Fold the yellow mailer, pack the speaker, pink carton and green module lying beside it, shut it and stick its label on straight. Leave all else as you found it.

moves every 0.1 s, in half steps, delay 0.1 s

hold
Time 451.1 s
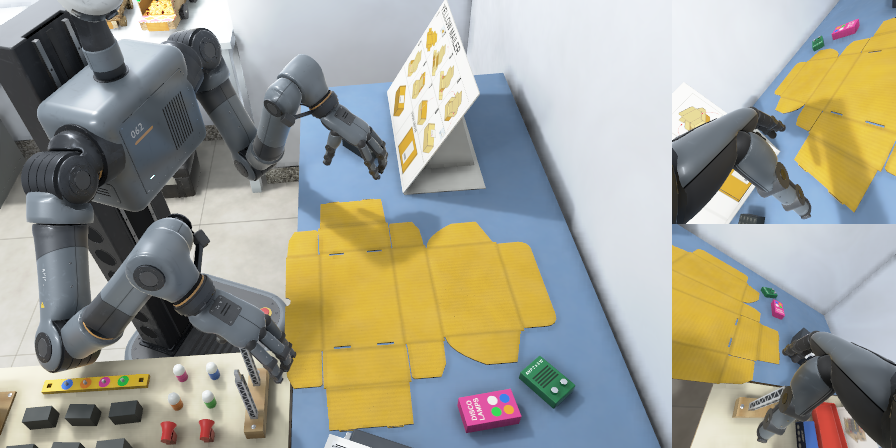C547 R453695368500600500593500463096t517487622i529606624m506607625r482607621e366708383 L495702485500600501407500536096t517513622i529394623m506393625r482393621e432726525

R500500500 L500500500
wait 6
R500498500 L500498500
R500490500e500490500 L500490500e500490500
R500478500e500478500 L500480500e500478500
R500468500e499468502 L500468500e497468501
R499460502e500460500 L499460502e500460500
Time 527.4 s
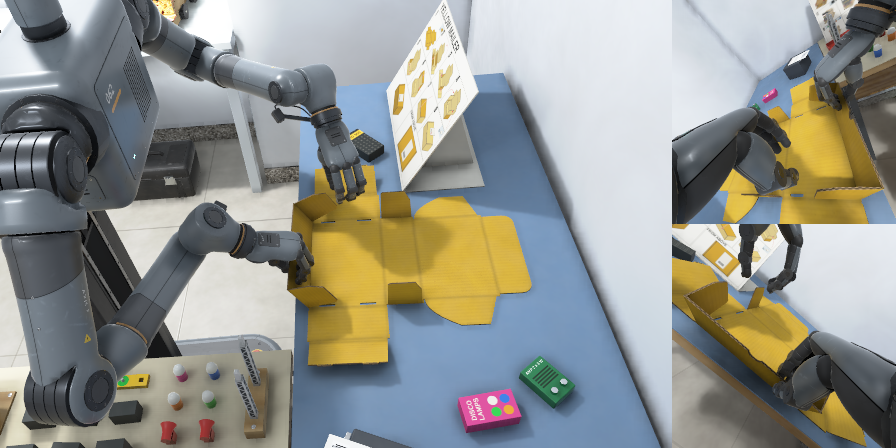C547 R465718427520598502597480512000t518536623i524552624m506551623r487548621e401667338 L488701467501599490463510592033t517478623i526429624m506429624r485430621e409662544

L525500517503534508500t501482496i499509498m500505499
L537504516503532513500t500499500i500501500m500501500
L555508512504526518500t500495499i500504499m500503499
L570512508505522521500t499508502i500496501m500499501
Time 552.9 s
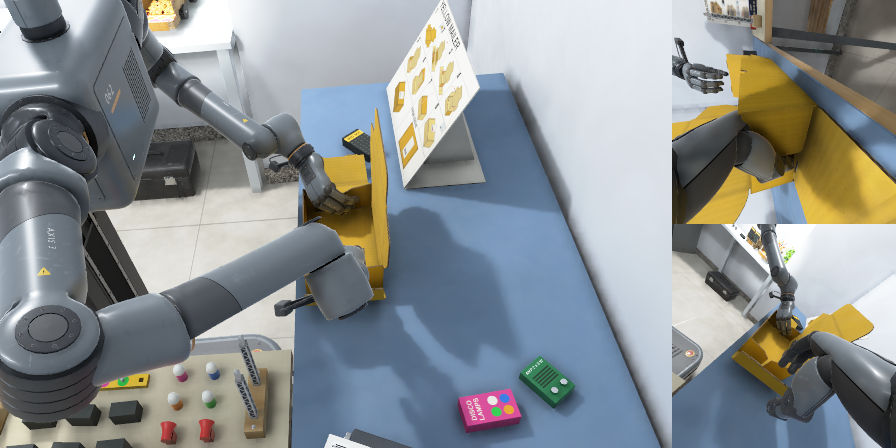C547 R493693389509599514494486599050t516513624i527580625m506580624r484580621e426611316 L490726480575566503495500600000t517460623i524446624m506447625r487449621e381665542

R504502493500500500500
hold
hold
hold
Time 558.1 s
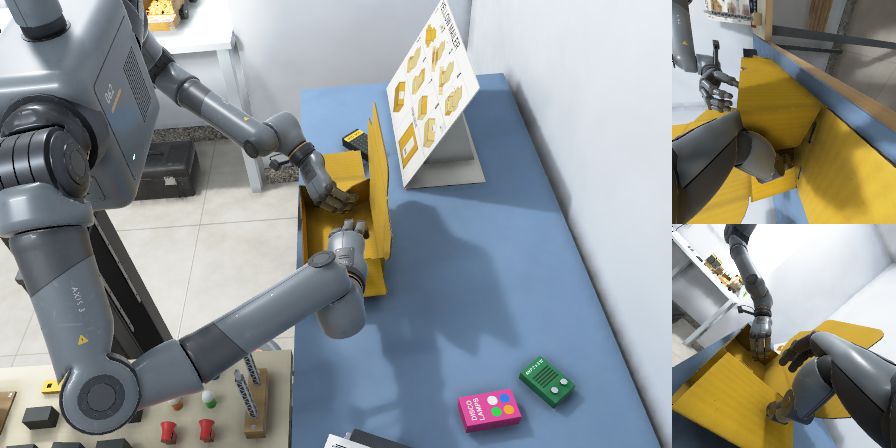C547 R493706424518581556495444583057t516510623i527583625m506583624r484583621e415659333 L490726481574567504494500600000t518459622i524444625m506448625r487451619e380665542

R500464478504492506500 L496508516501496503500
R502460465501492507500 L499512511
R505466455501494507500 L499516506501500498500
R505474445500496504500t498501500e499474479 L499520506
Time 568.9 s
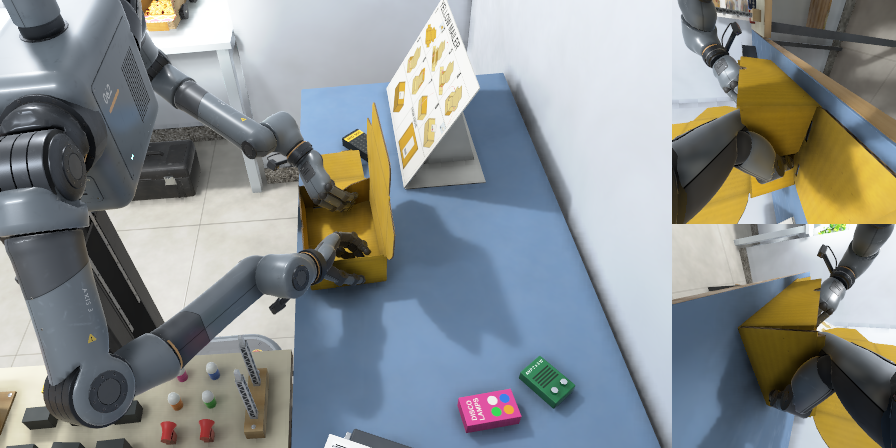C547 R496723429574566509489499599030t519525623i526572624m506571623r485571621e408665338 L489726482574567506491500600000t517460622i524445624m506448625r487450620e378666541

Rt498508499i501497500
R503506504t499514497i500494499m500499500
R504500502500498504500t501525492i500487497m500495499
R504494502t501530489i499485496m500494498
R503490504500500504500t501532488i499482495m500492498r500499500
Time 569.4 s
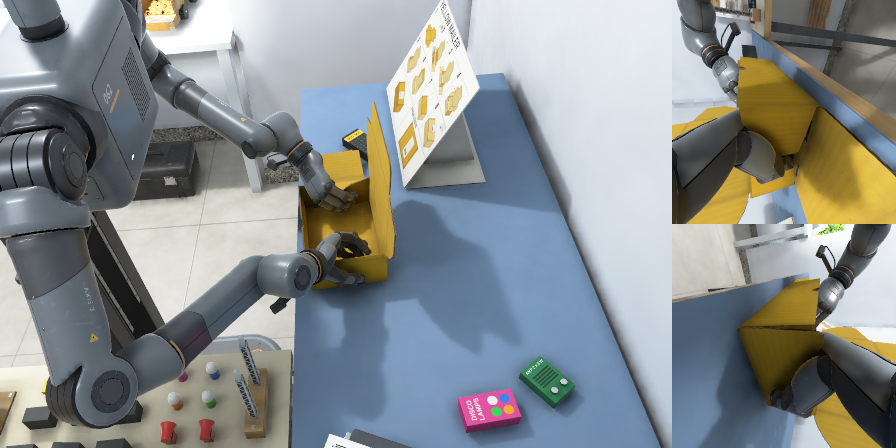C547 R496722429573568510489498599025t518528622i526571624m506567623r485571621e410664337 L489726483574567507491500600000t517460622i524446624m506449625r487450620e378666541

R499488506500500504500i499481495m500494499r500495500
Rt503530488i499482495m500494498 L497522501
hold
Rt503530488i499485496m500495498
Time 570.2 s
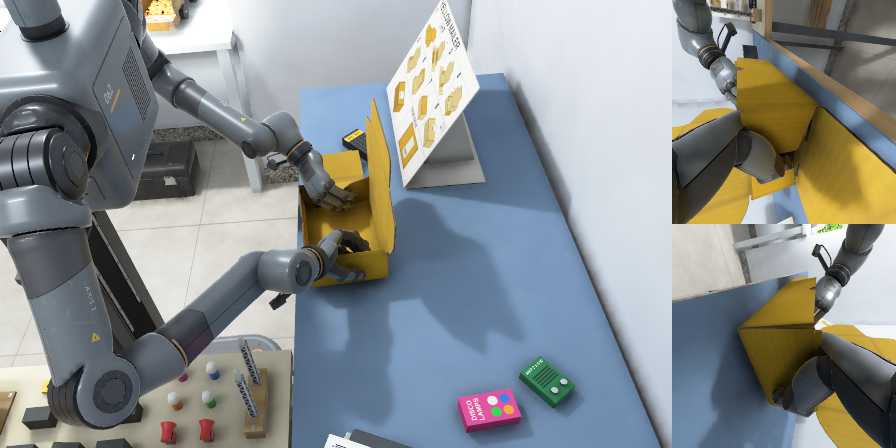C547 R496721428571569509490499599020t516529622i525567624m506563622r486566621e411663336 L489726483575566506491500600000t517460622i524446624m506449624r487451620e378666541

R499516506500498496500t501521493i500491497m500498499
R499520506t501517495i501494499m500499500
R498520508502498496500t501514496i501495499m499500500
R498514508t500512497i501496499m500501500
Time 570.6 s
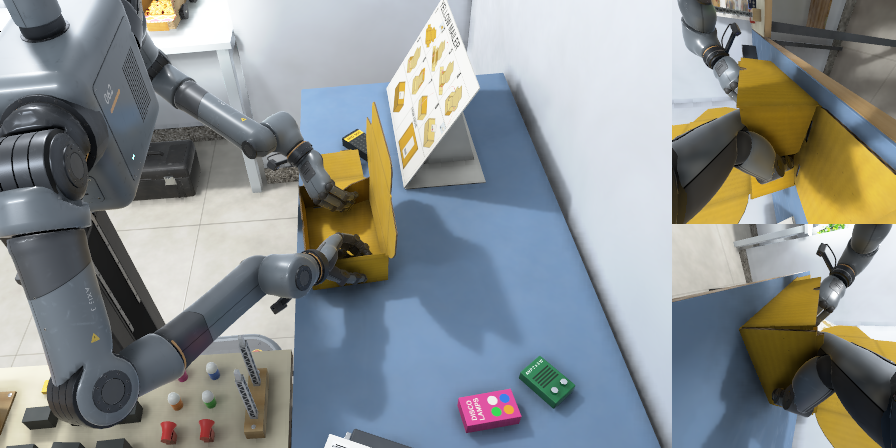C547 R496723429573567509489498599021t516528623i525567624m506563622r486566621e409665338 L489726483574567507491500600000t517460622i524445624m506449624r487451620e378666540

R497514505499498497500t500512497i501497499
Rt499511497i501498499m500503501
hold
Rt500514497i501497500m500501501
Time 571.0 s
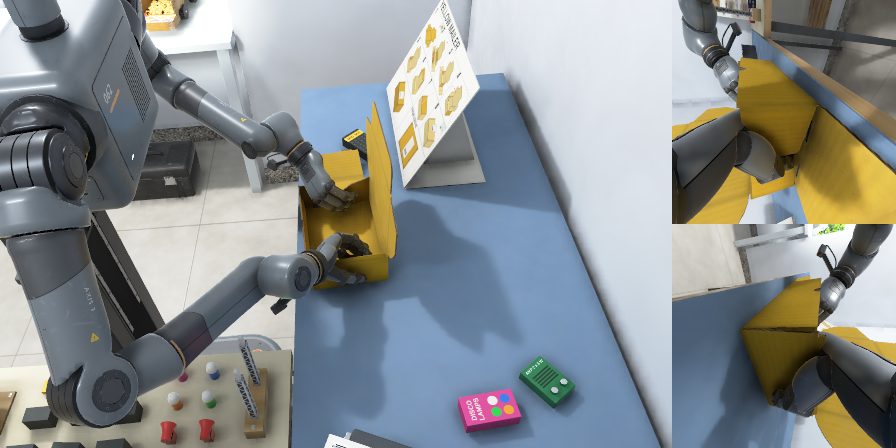C547 R496723429573567509489498599023t515527623i525567624m506565623r486566621e410665338 L489726483574567507491500600000t517460622i524445624m506449624r487451620e378666540

R500506504500500500500t502525492i500491498m500496499
R501496503499500502500t503532488i499487496m500494498
R500488504499498502500t503532487i499487496
R499484506t504532487i499484495m500494498r500497500
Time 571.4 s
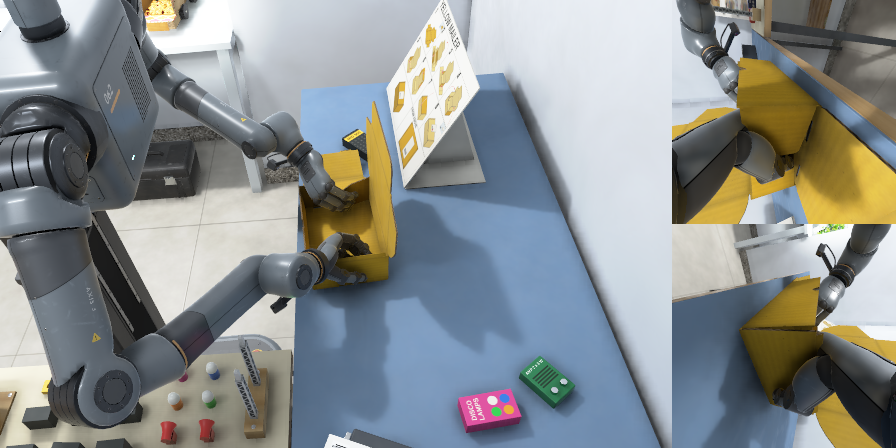C547 R496722428572569508489499599018t515530622i525566624m506563622r486566621e411664336 L489726483574566507491500600000t517460622i524445624m506449624r487451620e378666540

R499490506502498501500i499484495
R499496506m500494498r500497500
Ri499487496
hold
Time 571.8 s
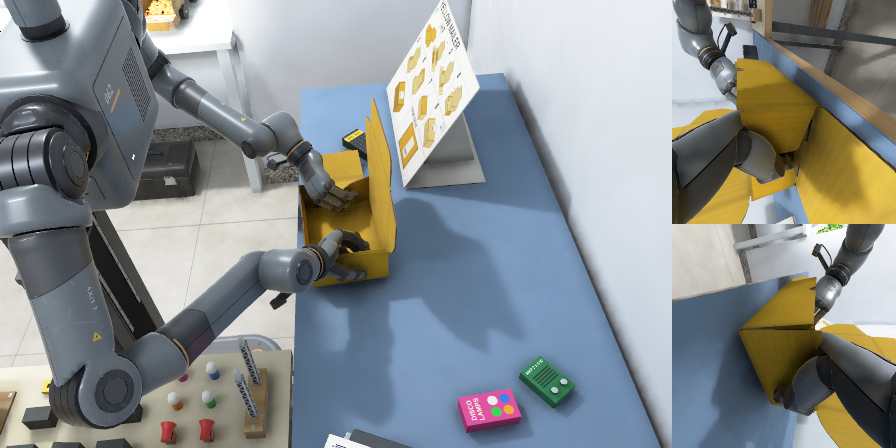C547 R496721429571570508490499599016t514530623i525564624m506562622r486563621e412663336 L489726483575566506491500600000t517460622i524445624m506449624r487451620e378666541

hold
R501506507501496498500t503526491i500491497m500496499
R503514508502496496500t502521493i500493498m500498499
R502518510502496496500t502518495i501495499
R502518510502496496500t502516495i501496499m500499499
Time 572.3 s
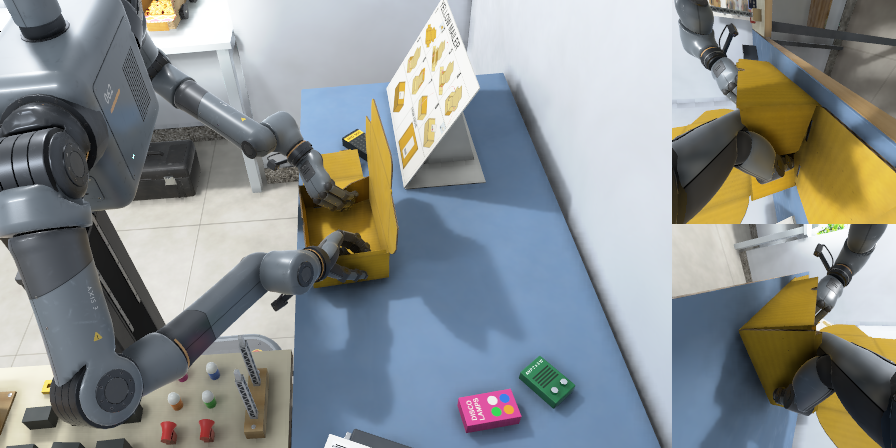C547 R497723429572569509489499599017t514530623i525564624m506562622r486562621e412664337 L489726483575566507491500600000t517460622i524445624m506449624r487451620e378666541

R502518510502496496500t501514496i501497499
R502522510500496496500t501514496i501498499m500501500
R503524508t503514496i500497499m500502501
Rt503514497
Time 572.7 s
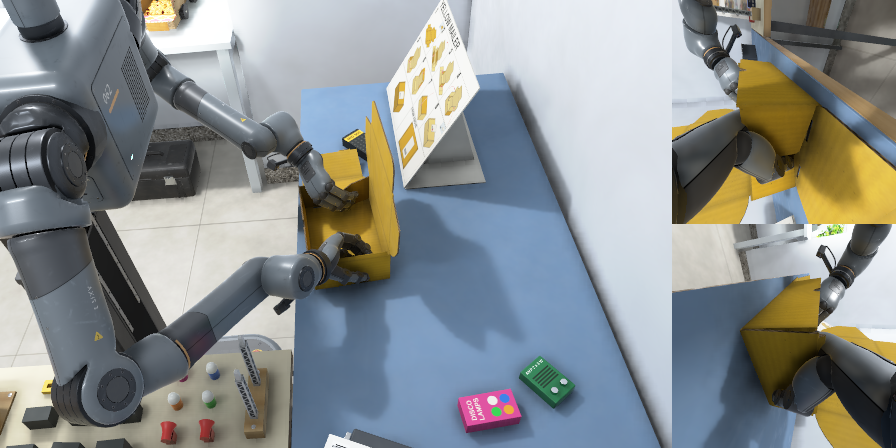C547 R497723429573567511487498599019t514527623i525563623m506562622r486562621e412664337 L489726483574566507491499600000t517460622i524445624m506449624r487451620e378666540

Ri500498500
Rt503514497m500501501
R502520505t504518495i500497499m500500501
R503512504500498500500t505529491i499491497m500496499
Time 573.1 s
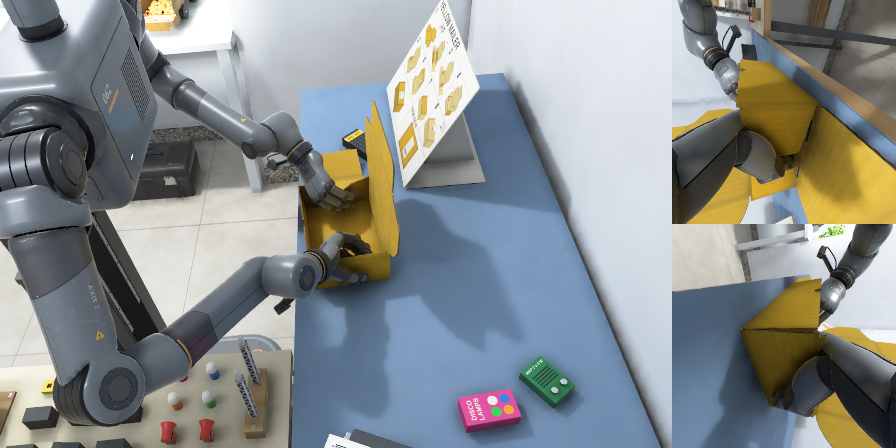C547 R497724430573568511486498599021t515526623i525563624m506563623r486562621e413664337 L489726483574566507491499600000t517460622i524445624m506449624r487451620e378666540

R503502504t506536485i499487495m500494497
R502492505500500500500i499487495
R501484507501500503500t506535485i499485494m500495498r500498500
R498486508t505534486m500496499
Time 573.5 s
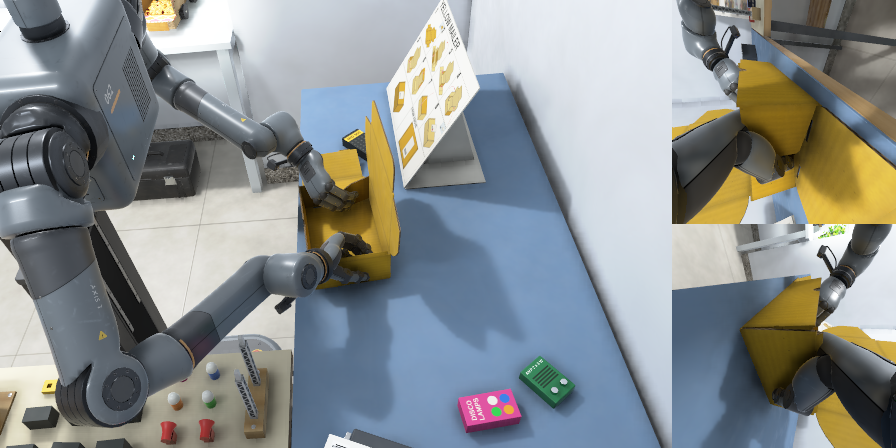C547 R498722429572569510487499599014t515530623i525562623m506560622r486562621e414662336 L489726483574566507491500600000t517460622i524445624m506449624r487451620e378666540

Rt505533486r500499500
hold
hold
Rm500495498e513490496
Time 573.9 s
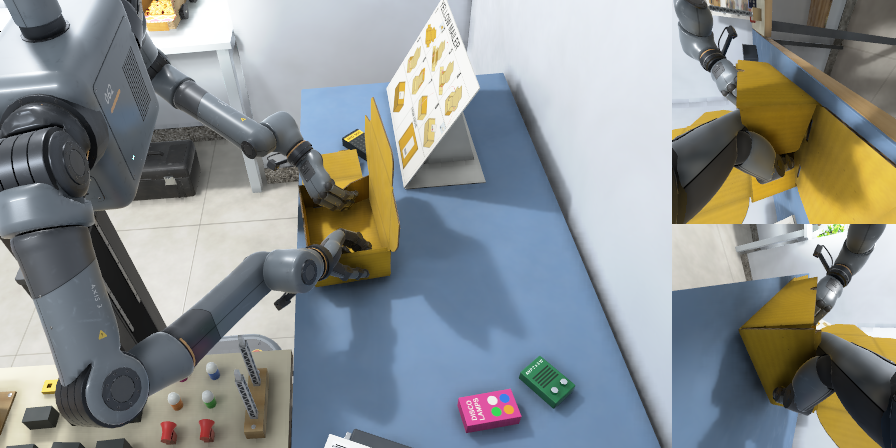C547 R498721429571570510487499599013t515531623i525561623m506560622r486561621e414662336 L489726483575566507491500600000t518460622i524445624m506449624r487451619e378666541

Re529478488
Re536472487
Re536472487
Re534474490
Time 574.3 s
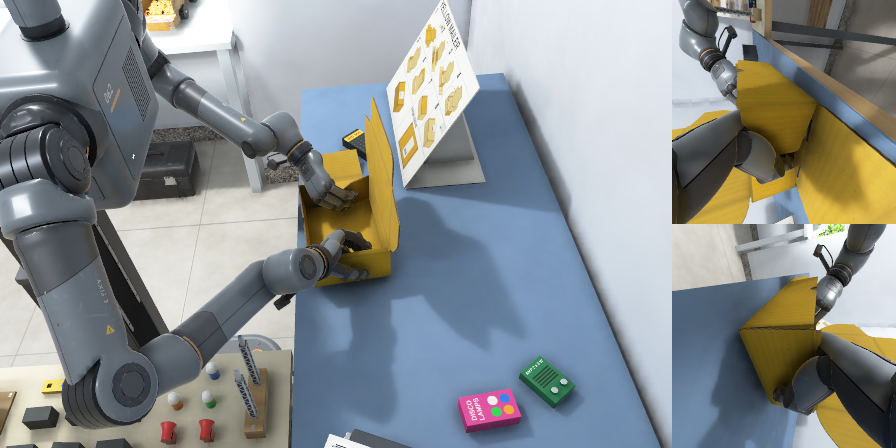C547 R498721429571569509487499599013t515531623i525561623m506559622r486561621e421657333 L489726483575566506491500600000t518460622i524445624m506449624r487451619e378666541

Re533474492
Re530476493
Ri499487495m500496499e530478495
R512502499e529476496
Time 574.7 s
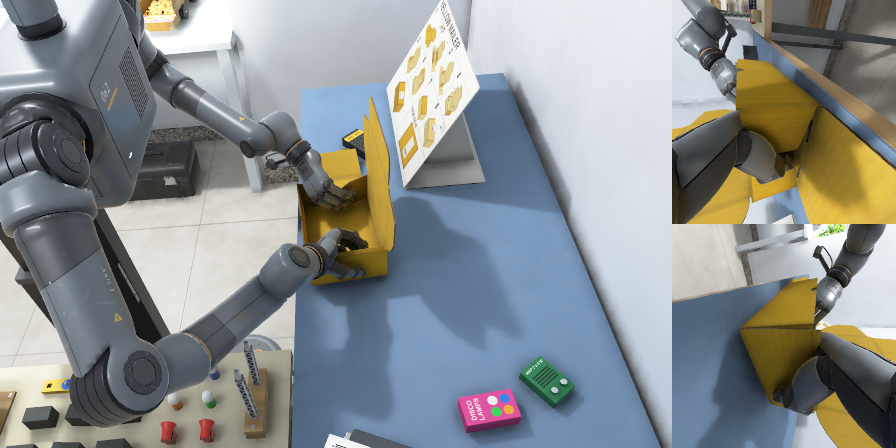C547 R496720430572569509488500599012t515531623i525560623m506559622r486561621e427652331 L488726484575566506491501600000t518460622i524445624m506449624r487451619e378666541

Re528476498
R509506491502500501500t505534485e500500500 L508504493502500501500
hold
R509504491502500501500t505532486m500496498
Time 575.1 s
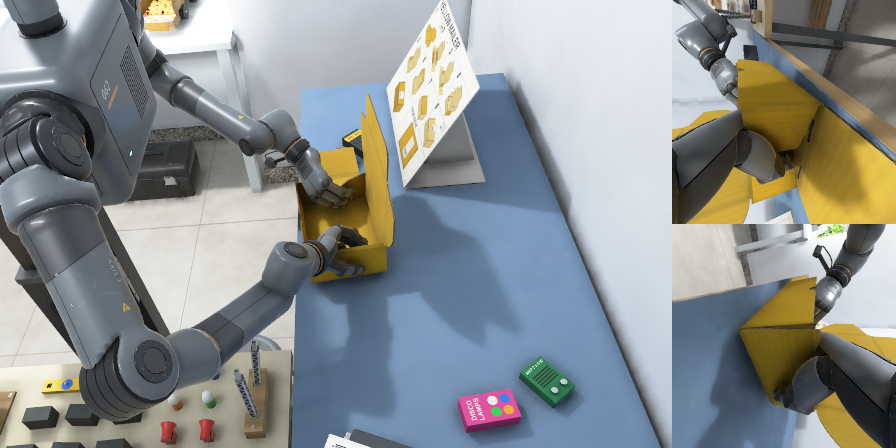C547 R496720432571569510487499599011t515532622i525559623m506559623r486561621e430650332 L488725485575566507491501600000t518460622i524445625m506450624r487452619e377665541

hold
L510506489
hold
Re487512503
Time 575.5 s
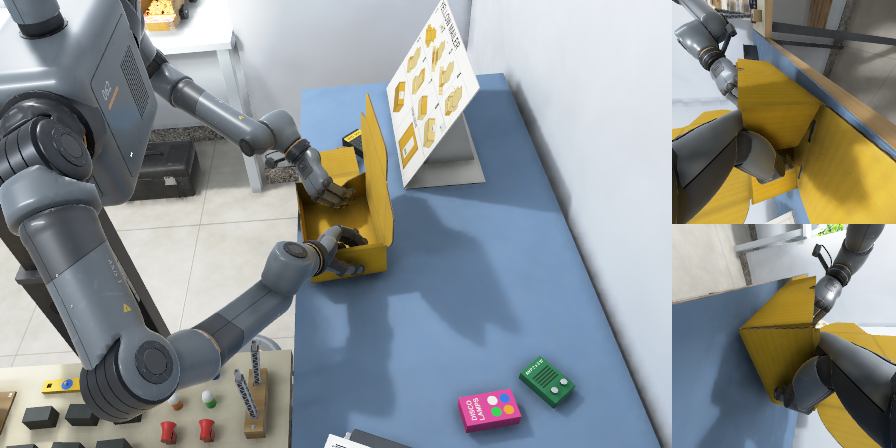C547 R496720431571570509488499599010t514533622i525559623m506559623r486561621e430650332 L488726485575566507491501600000t518460622i524445625m506450624r487452619e377665541

Re474522503
R503510495e466528505
Re465530507
Re462530508
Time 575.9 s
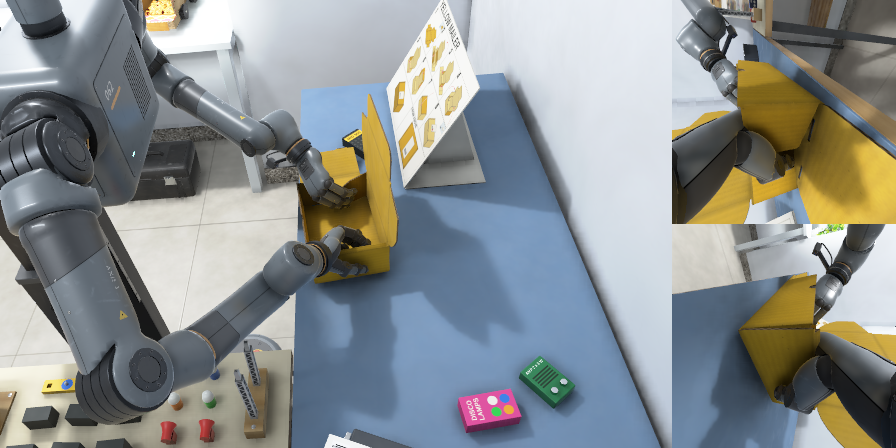C547 R497722430571570509488499599009t514534622i525560623m506560623r486561621e424654332 L489726484575566507491500600000t518460622i524444625m506449624r487452619e377666541

Re463530511
Re462530514
R498494508t506529487i499487495m500494497e460532518
R499496506e458532521
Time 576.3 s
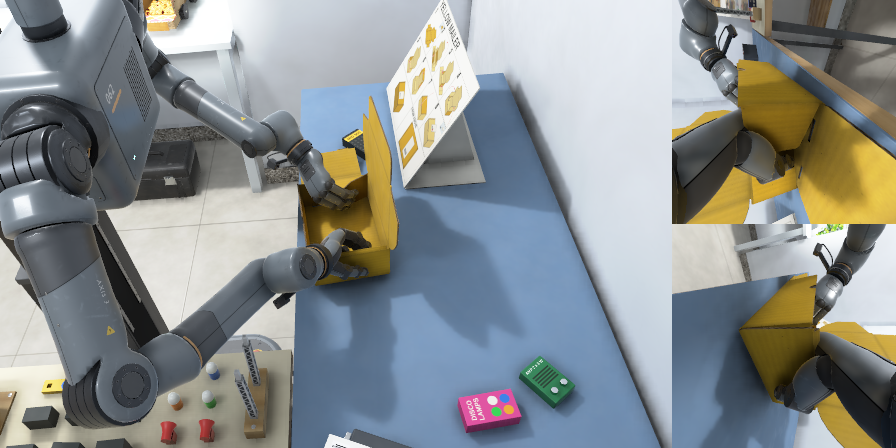C547 R497721430571570509488499599009t514534622i525560623m506560623r486561621e418659334 L489726483575566507491500600000t518460622i524444625m506449624r487452619e377666541

Re455534527
Re453536532
R499496506e449538539 Lt502470485i498521490r500501500
Re447540547
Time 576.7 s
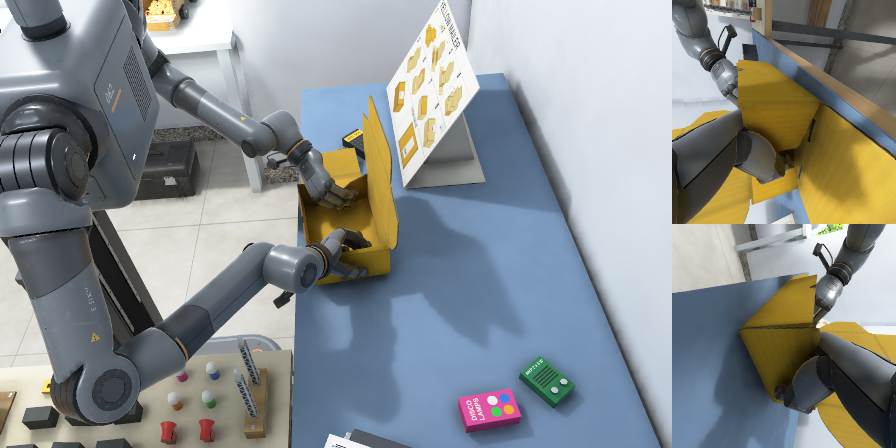C547 R497721430571570509488499599009t514534622i525559623m506559622r486561621e409666339 L489726483575566507491500600000t518460622i524444625m506449624r487452619e377665541

Re456532543
hold
hold
hold
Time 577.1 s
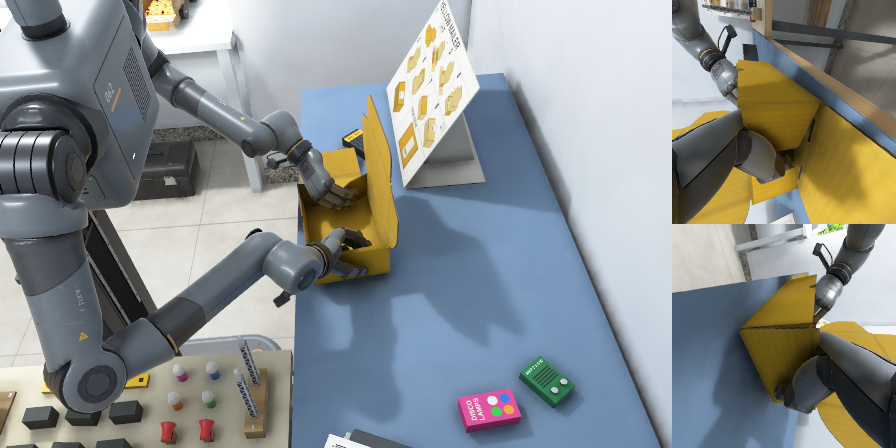C547 R497721430570570509488499599009t514534622i525559623m506559622r486561621e400673347 L489726484575566507491500600000t518460622i524444625m506450624r487452619e377665541

R502504505500496504500t505526489i499490496m500495498 L500510500499496502500t502473487i498519491m500508495r500501500
R504510509498492513500t504519493i500494498m500497499 L499514502499492502500t501479491i499515493m500506496
R506514510497490519500t504515495i500496498m500498499 L499516502502490501500t500483494i499513495m500505497r500500501
R508514511497490519500t503512497i500498499m500499500 L498520504502490501500t500486495i499511496m500504498
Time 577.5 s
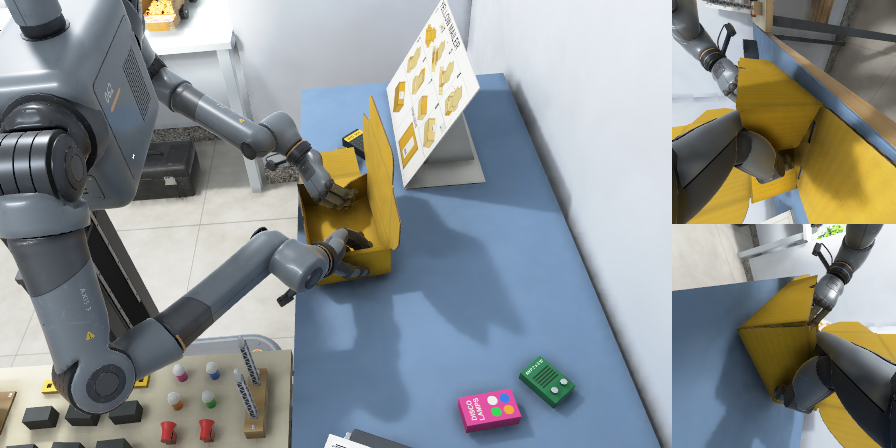C547 R498723430566575510485500599010t515534622i525560623m506559622r486561621e404672346 L489726484574566510487501599000t518460622i524444625m506449624r487452620e376667538

R504508511499494511500t502510497m500501500 Lt500488496i499509496r500501500
Rt502508498i500498500 Lt500490497i499508497m500504498r500502499
Rt502508498i500499500 L497518505t499491497m500503498
R501506507t502507499 Li499507497
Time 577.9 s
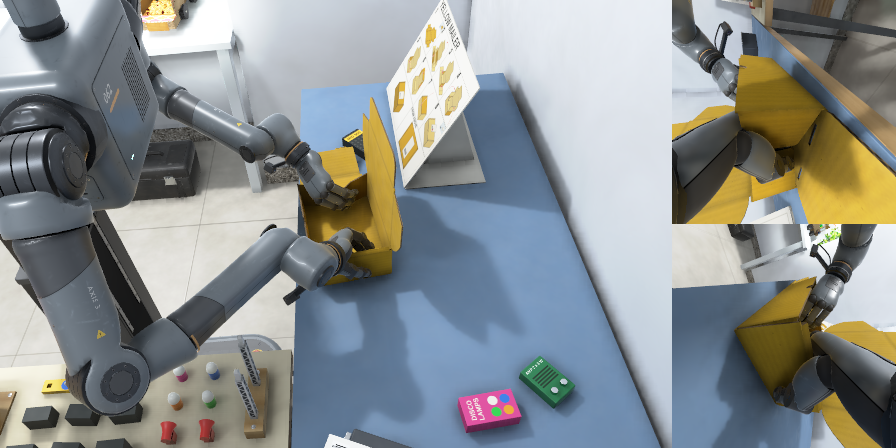C547 R498724431561579511483500598013t515531623i525561623m506560622r486561621e410670345 L489726484574566512483500599000t517461623i524444625m506449625r487452621e373669534

R501506507m500502501 Lt499492497
Rt503510497 Lt500490497i499508497m500504498
Rt504521493i500493498m500498500 Lt501480491i499514494m500507496r500503499
Rt505532486i499486495m500494498 Lt503469484i498521490m500510494r500504498
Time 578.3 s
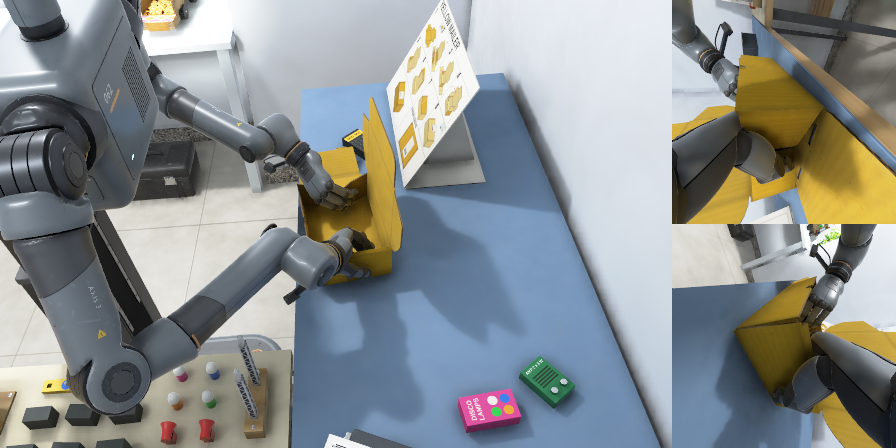C547 R499724431561579511482500598013t515531623i525561623m506561623r486561621e411670345 L489726484574566512483500599000t517461623i524444625m506449624r487452621e373669534

Lr500505498
Rt506531486i499485494m500494498r500498500 Lt504470485
Rt506529487m500494498
hold
